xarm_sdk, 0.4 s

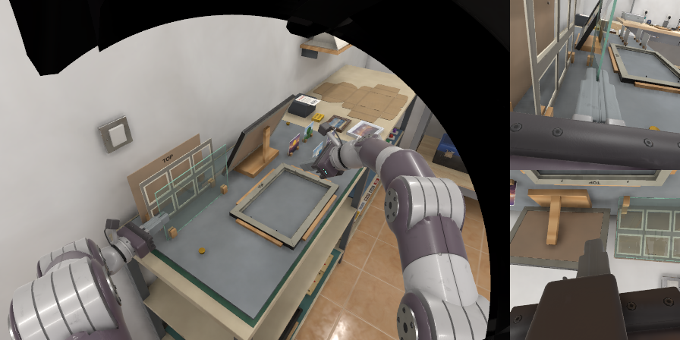R 714 -17 227, 48 62 -63, -87 44 -23, 0. L 553 381 107, 90 -45 0, -45 -90 0, 1. Base. Camera 2 28 758, 78 12 -62, 15 -99 0
right.set_servo_cartesian([714.4, -17.3, 227.0, -159.8, 47.9, -101.3])
right.set_gripper_position(0)
left.set_servo_cartesian([553.0, 381.4, 106.6, -36.0, -89.7, -170.5])
left.set_gripper_position(13)
base.move(0.0, 0.0, 0.0)

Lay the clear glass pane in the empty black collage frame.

right.set_servo_cartesian([714.7, -17.4, 226.9, -159.8, 48.0, -101.3])
left.set_servo_cartesian([544.8, 384.9, 108.3, -31.6, -89.8, -174.9])
left.set_gripper_position(0)
base.move(0.0, -0.2, 0.0)
